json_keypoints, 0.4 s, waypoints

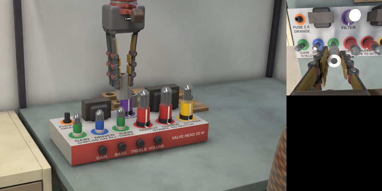R 583 227 185, 0 0 -100, 0 -100 0, 26. Base. Camera -405 690 505, 84 -44 -32, -46 -89 3
{"arm": {"points": [583.4, 226.9, 304.5, 583.1, 249.7, 184.5, 583.0, 203.7, 184.6]}, "base": [0.0, 0.0, 0.000]}

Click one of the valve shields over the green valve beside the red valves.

{"arm": {"points": [582.2, 226.8, 291.4, 581.7, 245.9, 171.5, 581.4, 209.1, 171.3]}, "base": [-0.1, -0.1, 0.000]}
